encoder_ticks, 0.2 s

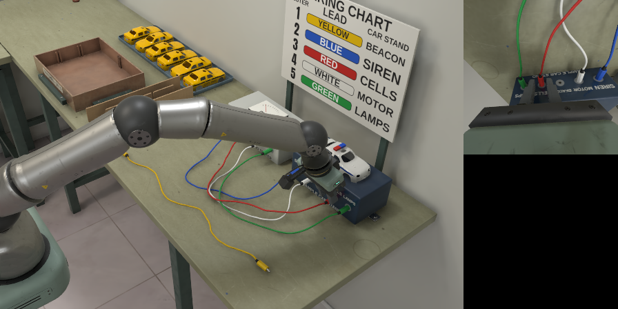R joints 34 54 10 58 2 49 -26, 717 -330 64, 37 -2 -93, 6 100 0, 24. Torso joints 419. Camera -21 -924 919, 47 63 -62, 80 -60 0
2429,2658,2163,2707,2066,2605,1747,24,419

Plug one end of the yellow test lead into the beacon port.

2417,2598,2127,2776,2070,2582,1831,24,419
